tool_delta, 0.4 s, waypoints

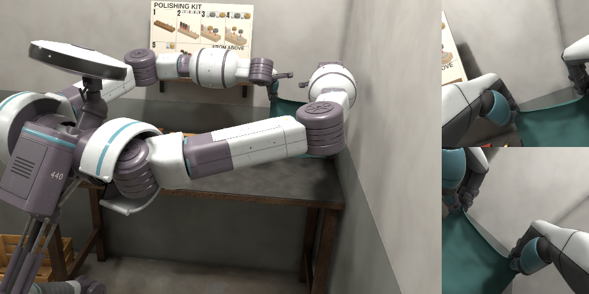R 417 527 1583, 23 91 35, 4 -37 93, 0, tips 20 49 154, 32 62 155, 6 62 155. L 231 526 1610, 26 90 35, -2 37 -93, 0, tips 18 -49 154, 25 -66 155, 6 -62 153. Base. Camera 1582, 1 43 91, 100 -3 0

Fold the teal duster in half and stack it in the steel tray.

R500523510495499500500t504524492i497484493m500493496 L500476511505501500501t506476491i503520492m500505497 B500500500
